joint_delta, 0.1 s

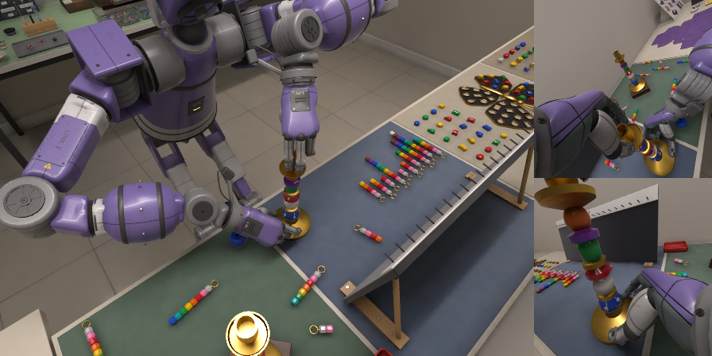R joints 100 56 -95 122 34 -25 97, 464 -21 23, -12 70 -71, 98 18 1, 40, tips 15 9 125, 16 84 126, 6 43 73, -10 41 65. L joints 147 36 -93 121 83 -66 55, 460 -2 228, 0 0 -100, -81 58 0, 34, tips 15 -22 124, 24 -71 126, 6 -71 125, -10 -40 65. Torso joints 343. Base. Camera 797 -315 666, -54 40 -74, 62 78 -3

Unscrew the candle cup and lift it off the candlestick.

R502498496497505499498501t499501500i499500500m500500499r500500500 L431527551432644555127499t500500500i500500500m500500500r500500500 B500500500
